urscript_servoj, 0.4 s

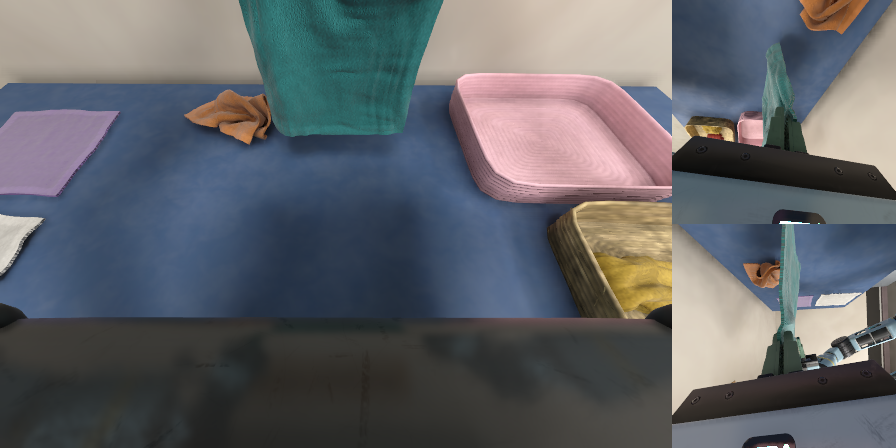R joints 131 43 -67 84 -52 68 132, 587 -117 317, 14 86 -49, -98 5 -18, 3. L joints 150 31 -81 75 114 -91 142, 585 124 322, 19 -40 -90, 98 5 19, 3. Torso joints 294. Base. Head 0 61. Camera 214 0 376, 48 0 -88, 0 -100 0
servoj([2.2892, 0.7494, -1.1644, 1.4724, -0.9112, 1.1889, 2.3120]) # right
rq_move(249) # right
servoj([2.6154, 0.5394, -1.4084, 1.3158, 1.9819, -1.5904, 2.4853]) # left
rq_move(249) # left
set_torso([0.294])
set_base([0.000, 0.000, 0.0000])
set_head([0.0009, 1.0655])

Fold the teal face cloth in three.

servoj([2.2915, 0.6592, -1.1925, 1.3147, -0.9412, 1.2156, 2.2736]) # right
rq_move(255) # right
servoj([2.5835, 0.4589, -1.4246, 1.1315, 1.9400, -1.6160, 2.3676]) # left
rq_move(254) # left
set_base([0.000, 0.000, -0.0001])
